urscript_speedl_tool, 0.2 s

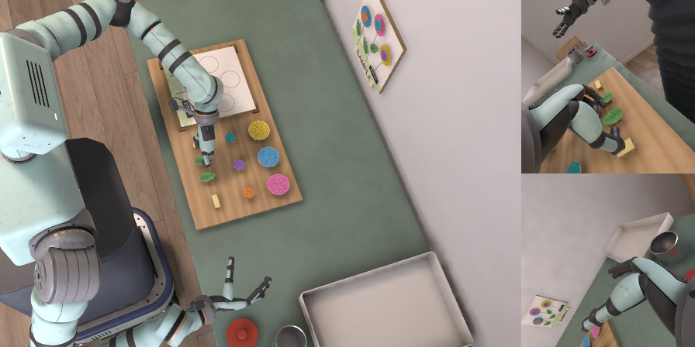R 92 1264 270, 41 -5 91, 85 38 -36, 81, tips 13 -10 103, 18 89 104, 3 90 105. L -33 1420 617, -19 98 -7, -36 0 93, 25, tips 13 -13 90, 13 -65 91, 5 -36 62. Base. Camera 1465, 9 92 37, 100 -9 0

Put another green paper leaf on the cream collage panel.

speedl(in_tool([0.000, 0.000, 0.000, 0.00, 0.00, 0.00]), a=5) # right
rq_move(0) # right
set_thumb([0.000, 0.000, 0.000]) # right
set_index([0.000, 0.000, 0.000]) # right
set_middle([0.000, 0.000, 0.000]) # right
speedl(in_tool([0.005, -0.051, 0.030, -0.02, 0.06, 0.22]), a=5) # left
rq_move(173) # left
set_thumb([0.000, 0.000, 0.000]) # left
set_index([0.000, 0.000, 0.000]) # left
set_middle([0.000, 0.000, 0.000]) # left
set_base([0.000, 0.000, 0.00])
